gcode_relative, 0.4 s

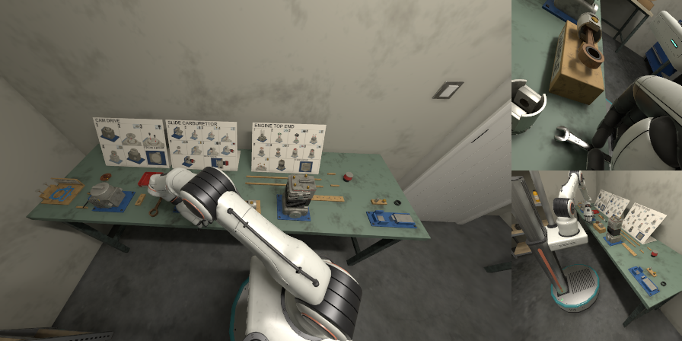R 380 424 812, -2 -6 -100, -30 -95 6, 0, tips 24 52 155, 26 76 157, 9 63 94, -15 59 84, -31 58 76. Base. Head 3 49. Camera 19 164 1632, 65 3 -76, 5 -100 0

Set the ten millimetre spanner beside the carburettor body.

G91 G1 X-0.1 Y-0.1 Z-9.9 A0.0 B0.0 C0.0 S0.5
